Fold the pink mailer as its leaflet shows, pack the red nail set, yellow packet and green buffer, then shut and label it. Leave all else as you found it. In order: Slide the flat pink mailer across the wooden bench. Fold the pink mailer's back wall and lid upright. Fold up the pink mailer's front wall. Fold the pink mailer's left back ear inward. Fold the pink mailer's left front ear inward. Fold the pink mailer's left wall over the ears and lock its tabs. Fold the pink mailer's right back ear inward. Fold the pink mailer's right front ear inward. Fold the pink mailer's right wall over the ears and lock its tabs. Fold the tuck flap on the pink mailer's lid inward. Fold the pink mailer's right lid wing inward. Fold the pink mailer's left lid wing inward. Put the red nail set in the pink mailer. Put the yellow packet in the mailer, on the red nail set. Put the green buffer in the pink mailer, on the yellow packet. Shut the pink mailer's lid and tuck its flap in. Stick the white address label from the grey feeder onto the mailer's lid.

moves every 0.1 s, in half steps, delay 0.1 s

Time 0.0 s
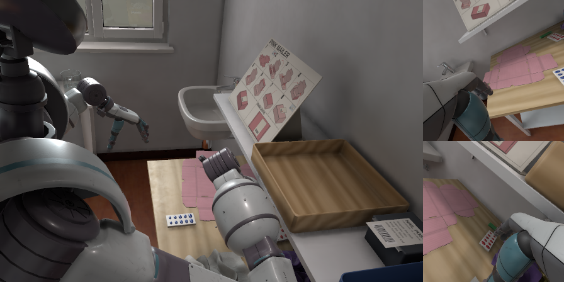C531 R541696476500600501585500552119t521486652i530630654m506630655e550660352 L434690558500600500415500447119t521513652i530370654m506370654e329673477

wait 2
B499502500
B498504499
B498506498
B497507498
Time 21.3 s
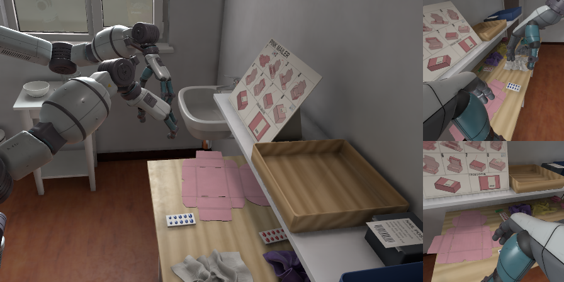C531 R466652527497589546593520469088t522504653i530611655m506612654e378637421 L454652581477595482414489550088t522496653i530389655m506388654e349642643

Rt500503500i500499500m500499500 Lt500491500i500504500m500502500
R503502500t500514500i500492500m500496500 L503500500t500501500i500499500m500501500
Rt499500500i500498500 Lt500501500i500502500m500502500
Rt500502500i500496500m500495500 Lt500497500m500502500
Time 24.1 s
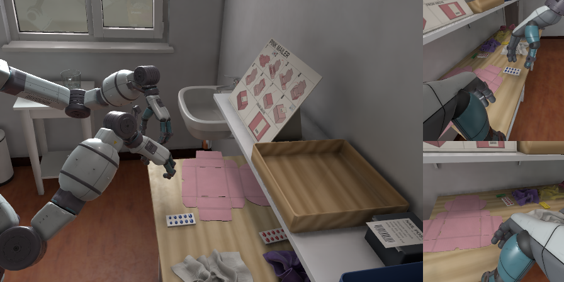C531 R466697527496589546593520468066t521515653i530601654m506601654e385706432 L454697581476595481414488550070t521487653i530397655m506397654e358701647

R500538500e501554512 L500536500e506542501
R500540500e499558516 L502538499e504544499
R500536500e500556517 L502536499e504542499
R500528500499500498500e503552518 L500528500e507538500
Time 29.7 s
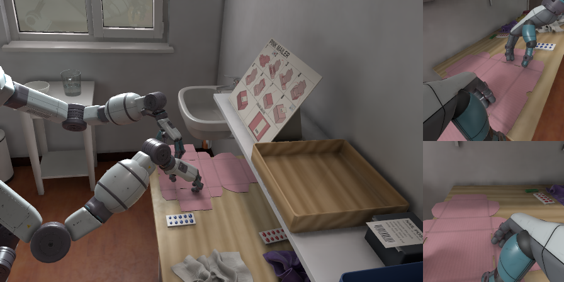C531 R488731552492589546598516485067t521515653i530601654m505603655e391727457 L465732603483596477406492534069t521487653i530397655m505399654e348721653

R447518492502498509500m499496501 L446512485499500506500
R447518492e478514474 L446512485m500498501
R446518491500498507500 L446512485500500507500m500499501
R446516491 L446512485500500507500
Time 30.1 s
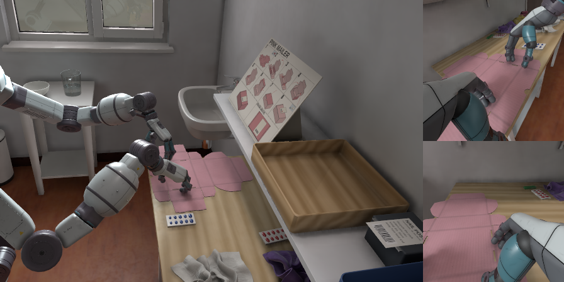C531 R477731550492589546598517486065t521515653i530601654m505600654e386730451 L454732600484596477406492533070t521487653i530397655m506396654e341725656

R447516492m499500501 L445512486
R448516491 L445512486499500506500
R446516491500498507500m499501501 L445512486
R446516491 L445512486m501503501
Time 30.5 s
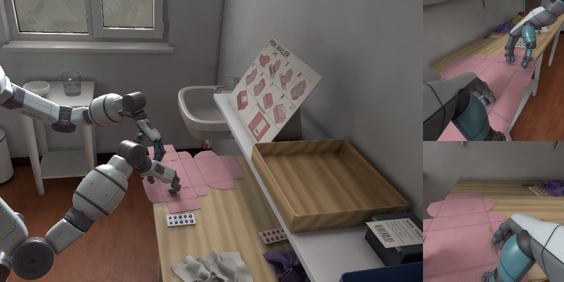C531 R466731548491589546598517486065t521515653i530601654m506600654e380733447 L443732597484596477406492533071t521487653i530397655m506394654e333728659

R450516493500498507500m499502501 L449512488500500507500
R466516495 L468512491m500504501
L488512497m500505501
hold
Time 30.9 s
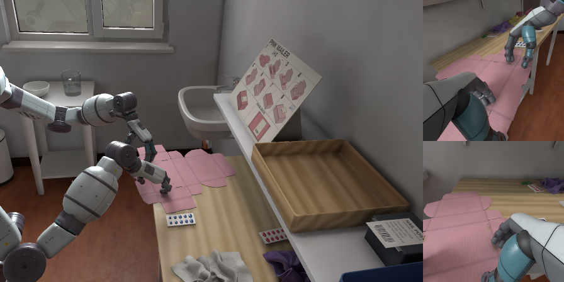C531 R459731546491589545598517487066t521515653i530601654m506602654e377735444 L436732595484596477406492532071t521487653i530397655m506395655e328729660

Rm498500501 L498512501499500506500m499505500
L497512500m499505500
R497512502 L497508500
R502498506 L504494502
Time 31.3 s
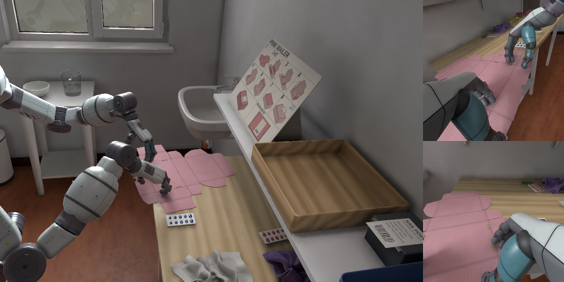C531 R459731546490589545598517487066t521515653i530601654m506601654e377735444 L436732595484596477406492532071t521487653i530397655m506396655e328729660

R512482513 L515478504m499505500
R533480530m499501501 L543476510
R553488548m501500499e544478549 L569488516m500498500
R563498558 L583498518m500497500
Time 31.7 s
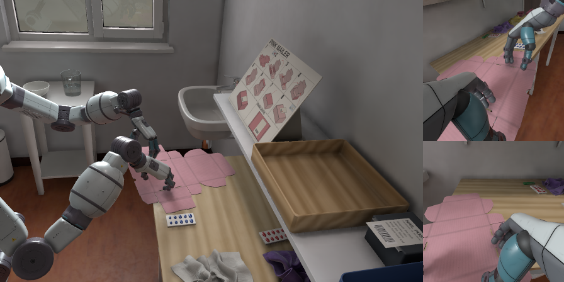C531 R465728553488588545597520488066t522515653i530601654m505602655e384732451 L444728597482595477406490532068t521487653i530397655m505400655e336725659

R562500553 L582504519
R546510541 L560512513m500498500
R528518524 L536520508
R512526509 L516528501
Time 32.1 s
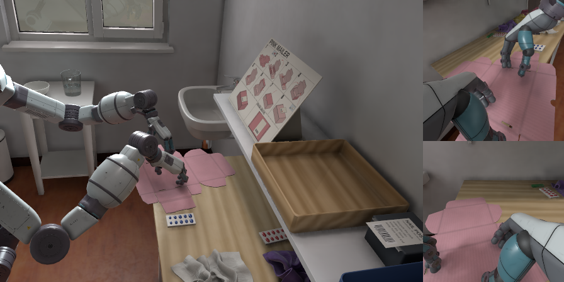C531 R476730562487588545597520488066t522515653i530601654m506602654e390729461 L457731600481595476406489533070t521487653i530397655m505397655e345722655

R502526503 L504528499
R498522501 L500524500
L498522501
Rm499501502 Lm500497502
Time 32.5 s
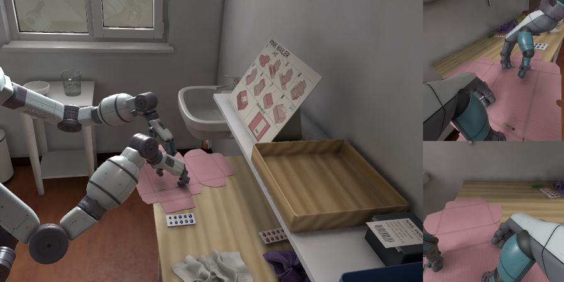C531 R476731562489588545598518487065t521515653i530601654m507600653e389730461 L458732600483596477406492532069t521487653i530397655m506399653e344723654

Lm500496502
R497518500501502504500m499503503 Lm499495503
R484516495501508504500 L495516496500506507500
R470516487501514504500m498503503 L491512494500512507500m499494503
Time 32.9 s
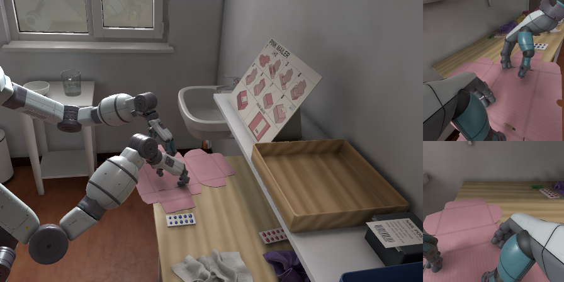C531 R475731561491588546597517485066t522515653i530601654m508602654e388731460 L458732600483596477406492534069t521487653i530397655m506398654e344723655

R463516480499516506500m497501502 L488514491499516506500
R460518480500516507500 L485514486499518506500
R460518480500518507500m496499501e476518485 L485514484499520506500
R463518480500518507500m496498501 L486516485499518506500
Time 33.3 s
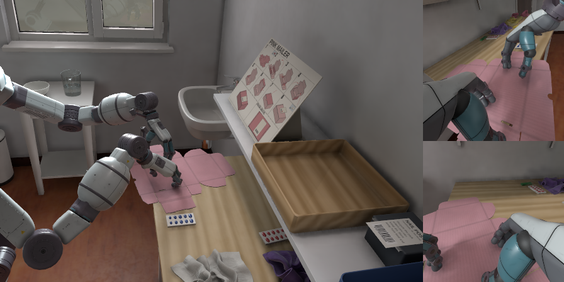C531 R469731558497588547595517476067t522515653i530601654m508604655e384734458 L456732599481596479410492543070t521487653i530397655m505396654e344723655

R476518488 L491516492500512507500m501497502
Rm496498500
Rm496498500
Rm496497500
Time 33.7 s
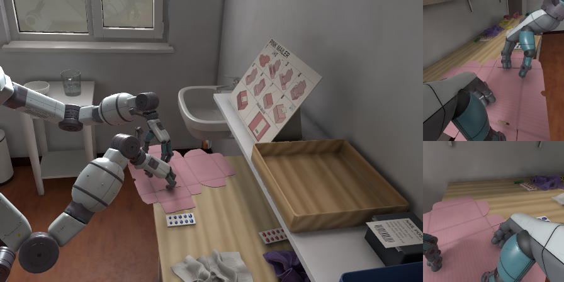C531 R465731556499588547594517470066t522515653i530601654m506602655e382736456 L455732598480596480413492549070t521487653i530397655m506396655e345722655

R496514498 L498512497
R498498497 L498498497m501498502
R505480496m498499501 L500482503
R534476485 L503480530497496502500
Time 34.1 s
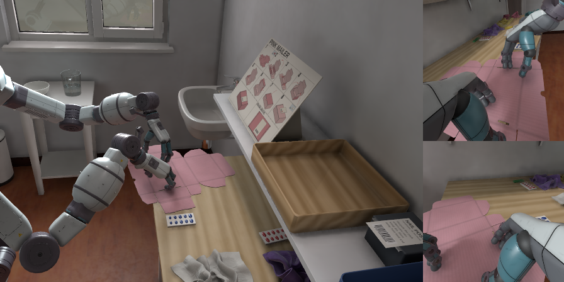C531 R466729556497588547593519470065t522515653i530601654m503600655e383735457 L454730598478596481413490549071t521487653i530397655m506394656e346721655

R562484469m502501499 L502486563493490500500m500502499
R578496461m503501499 L504498582491488502500m499503498
R584498459e524470489 L508502587492486499500
R586500458e526470491 L508502587492486499500
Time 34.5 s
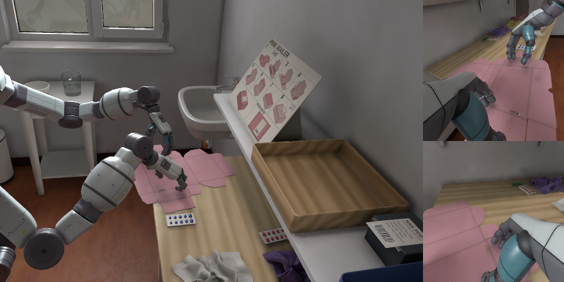C531 R481727548496588547593520470066t522515653i530601654m505601654e388729456 L455728613480594473410493542070t521487653i530397655m506397655e341720660

R580500460e525472494 L504504582493488500500
R560510467 L502514559494492499500
R540520477 L502524533497494500500
R520526490 L501526512
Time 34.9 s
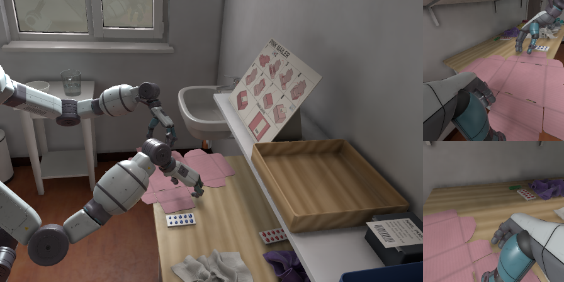C531 R494729542496588547593521470066t522515653i530601654m506601654e392725455 L456731626483593468407495536070t521487653i530397655m506397655e337720663

R506524495 L501520504
R500514500 L500512500
R497506500
R486506495 L499500496
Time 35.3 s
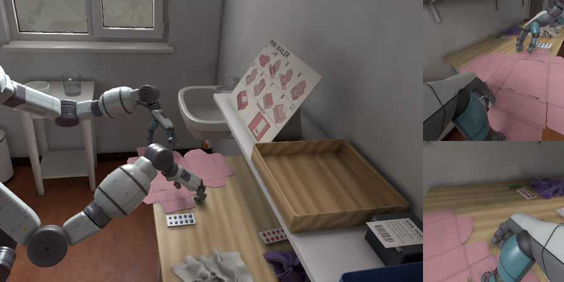C531 R495732541497588547593520470066t522515653i530601654m506601654e391726455 L456733627483593468407495536070t521487653i530397655m506397655e336721663

R476506488m500501501 L498500491
R471506484m499501501 L499500488
R470506483 L499500488
R470506483 L497502490
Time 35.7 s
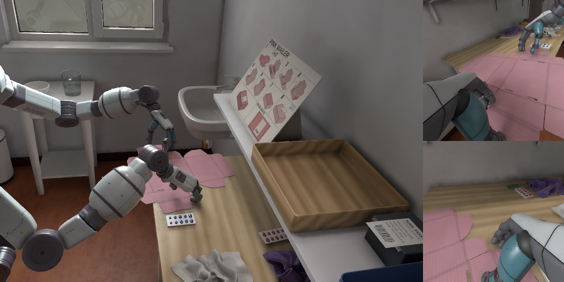C531 R490732538498588547593519470066t522515653i530601654m506601654e388728451 L456733625483593468407495536070t521487653i530397655m506397655e336721663

R471506484m499501501 L497502490
R471506484 L499500488
R471506484 L502500489
R470506483 L502500489
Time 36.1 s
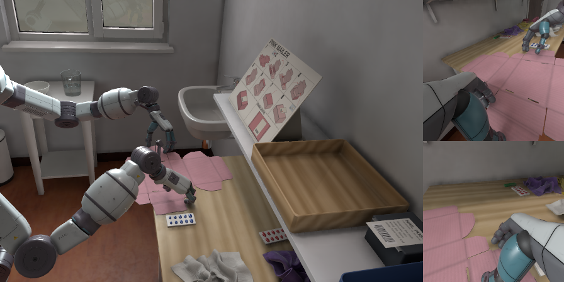C531 R485732535498588547593519470066t522515653i530601654m506602654e385730448 L455733623483593468407495536070t521487653i530397655m506397655e336722662

R469508486 L502500489
R469508486e482504476 L502500489
R470508487m498500500 L503502490
R481508492 L502502493
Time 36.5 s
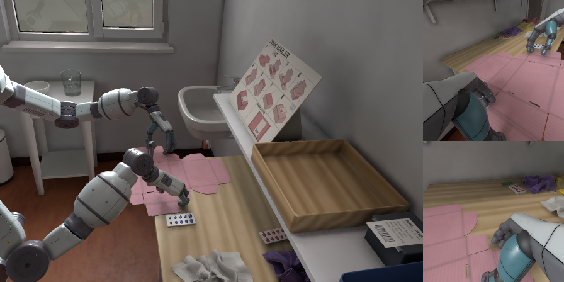C531 R479732532498588547593518469066t522515653i530601654m506602655e381731443 L456733620483593468407495536070t521487653i530397655m506397655e336722662

hold
Rm499500501
hold
R497506500
Rm499501501
hold
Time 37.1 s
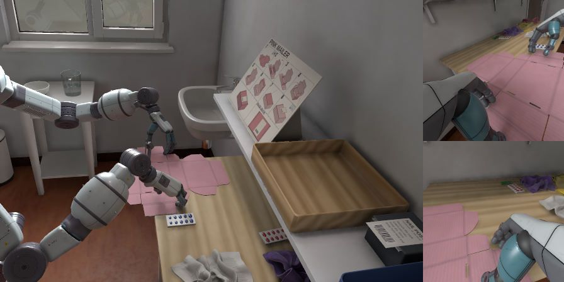C531 R478732531498588547593519470066t522515653i530601654m506601655e380731441 L456734620483593468407495536070t521487653i530397655m506397654e337722661

L500502500m501499500
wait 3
R500482500501502504500 L498478494502502499500
R507460502502506509500 L494456485504508495500m499500500
R537456502513522528500 L480462453512524483500
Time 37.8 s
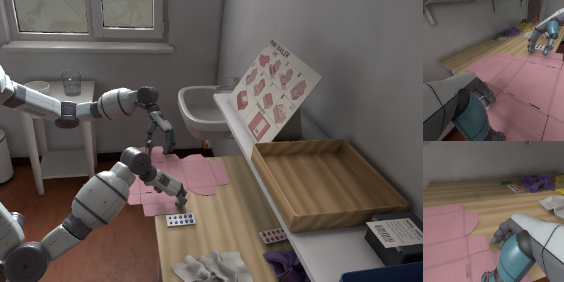C531 R478728531496588548592521468066t522515653i530601654m505602655e382730443 L455729618484594469408496538070t521487653i530397655m506396654e338721662

R566474501524540552500m501499499 L462486419521540472500
R582486503530550567500 L456498401526548465500
R587492502531554572500e580438593 L454500399528552461500
R585494504528556571500e580410550 L452500399528554461500
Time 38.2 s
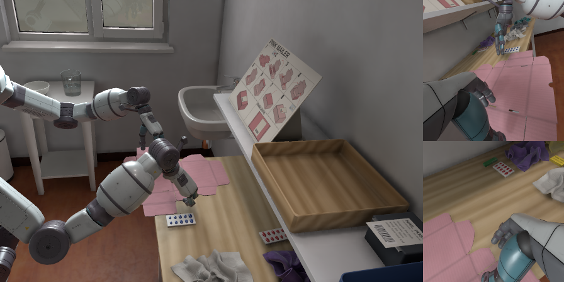C531 R493723533479569569557566451066t522515653i530601654m506601654e397721462 L448727600501600492426507567070t521487653i530397655m505396654e335724661

R577494502528554567500e574396515 L449500398527554462500e492506499
R555506506520540547500e547428512 L450502400527552462500
R531524512510524527500e521470522 L451504402527552462500
R512524513504512512500 L454508409523546468500
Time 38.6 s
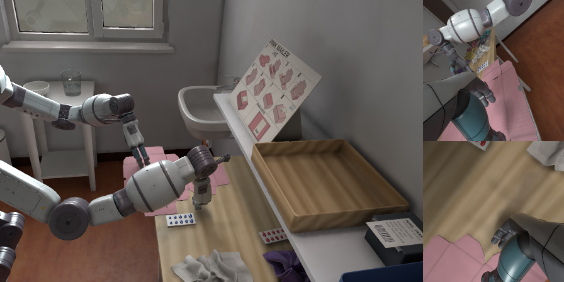C531 R505724536479549585513587453066t522515653i530601654m506601654e408705467 L438728579530595508459505591070t521487653i530397655m505396654e334725660

L462512423518538474500
L475524446511522484500
L487534470504508495500
L498536487
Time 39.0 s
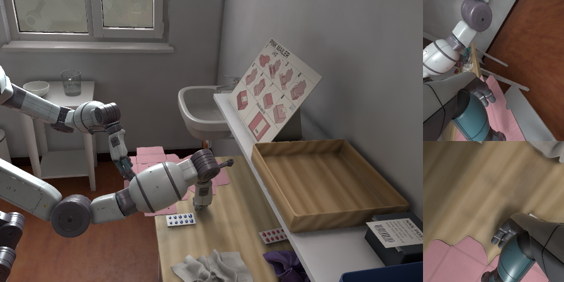C531 R506724536480548585511588453066t522515653i530601654m506601654e408705468 L433732567543590511476500597070t521487653i530397655m505396654e333728658

L502530496
L501528502
L501524502i500499500
L501514502
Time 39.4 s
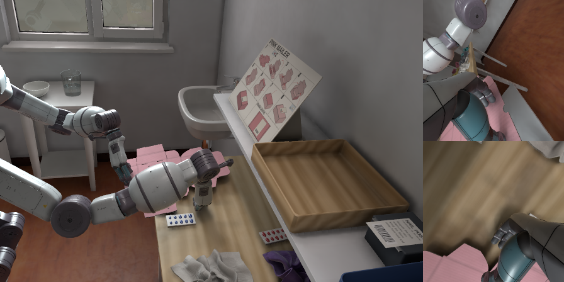C531 R506725537480548585511588453066t522515653i530601654m506601654e408706468 L434738566543590510477500597070t521487653i530397655m505396654e332730657

hold
L500502500
hold
hold
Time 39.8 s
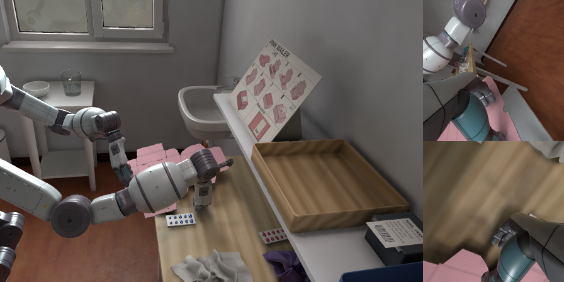C531 R506725537480548585511588453066t522515653i530601654m506601654e408706468 L434739566543590510477500597071t521487653i530397655m505396654e331730657

hold
hold
hold
R499500498 Li501500499
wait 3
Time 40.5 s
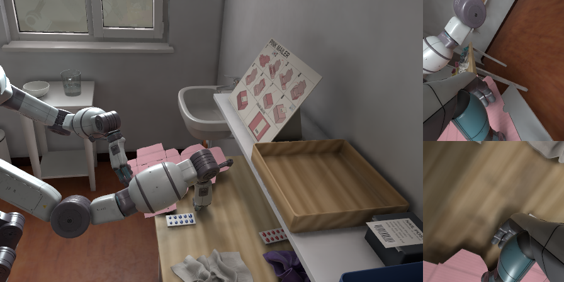C531 R506724536480548585511588453066t522515653i530601654m506601654e408706468 L434739566543590510477500597070t521487653i530397654m505396654e331730657

R494500532 Li500500501
R488500561
R484500575
R484498572
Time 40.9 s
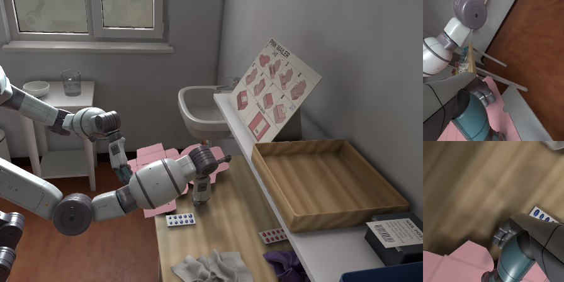C531 R503724547480548585511588453066t522515653i530601654m506601654e408707473 L434739566543590510476500597071t521487653i530396655m505396654e331730657

R484498572500498500500
R486498568 L500496500i499501500
R491500542 L500472500
R496500515 L507450502
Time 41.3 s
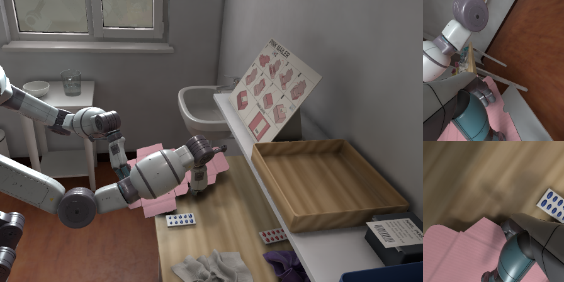C531 R500724560479548585511587453066t522515653i530601654m506601654e408708481 L434737567543590510476500597070t521487653i530397655m505396654e332730657

L532450516500500503500
L560468533499500506500
L582482549499500506500
L592490556499500506500
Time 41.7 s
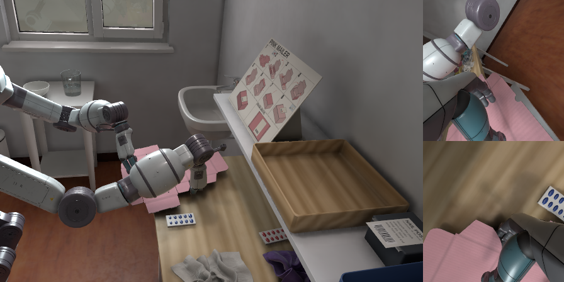C531 R500724560479548585511588453066t522515653i530601654m506601654e408708481 L445729573540591510477500597070t521487653i529397655m505396654e340724657

L595492556499500506500
L588496551499500506500
L557514532
L524536515
